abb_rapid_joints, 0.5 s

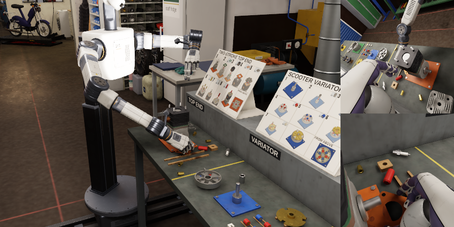R joints 66 40 -99 61 139 -23 -20, 654 -199 21, -11 55 -83, 98 19 0, 43, tips 17 7 124, 15 86 126, 6 44 74, -10 40 66, -22 39 60. L joints 85 38 -72 99 96 -69 -12, 538 57 323, 0 0 -100, -32 95 0, 96, tips 15 12 123, 23 -106 124, 6 -106 125, -10 -40 66, -22 -39 60. Torso joints 802. Base. Camera 1370 -1501 787, -49 79 -36, 85 52 -1
T_ROB_R: MoveAbsJ [65.7,40.5,-99.1,61.1,139.3,-22.5,-20.4], vmax, fine, tool0;
T_ROB_R: g_MoveTo 43.0;
T_ROB_R: Set_thumb [16.5,6.9,124.1];
T_ROB_R: Set_index [15.1,85.9,125.6];
T_ROB_R: Set_middle [6.4,43.9,74.5];
T_ROB_R: Set_ring [-10.0,40.1,66.0];
T_ROB_R: Set_little [-21.6,39.4,60.0];
T_ROB_L: MoveAbsJ [84.8,37.9,-71.9,99.0,95.6,-69.2,-11.8], vmax, fine, tool0;
T_ROB_L: g_MoveTo 96.0;
T_ROB_L: Set_thumb [15.0,11.7,122.8];
T_ROB_L: Set_index [23.3,-105.8,123.9];
T_ROB_L: Set_middle [6.3,-105.9,125.0];
T_ROB_L: Set_ring [-10.1,-40.3,65.8];
T_ROB_L: Set_little [-21.6,-38.7,59.6];
Set_torso [802.2];
Set_base [0.0,0.0,0.0];

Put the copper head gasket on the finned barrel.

T_ROB_R: MoveAbsJ [65.4,40.4,-99.0,61.0,139.3,-22.3,-20.7], vmax, fine, tool0;
T_ROB_R: g_MoveTo 22.1;
T_ROB_R: Set_thumb [16.9,33.3,121.4];
T_ROB_R: Set_index [17.2,57.8,121.7];
T_ROB_R: Set_middle [6.4,43.9,71.5];
T_ROB_R: Set_ring [-9.9,40.1,63.0];
T_ROB_R: Set_little [-20.5,39.4,56.9];
T_ROB_L: MoveAbsJ [84.8,37.8,-71.9,98.8,95.6,-69.2,-11.9], vmax, fine, tool0;
T_ROB_L: Set_index [23.4,-106.3,123.7];
T_ROB_L: Set_ring [-10.2,-40.3,65.7];
T_ROB_L: Set_little [-21.4,-38.6,59.7];
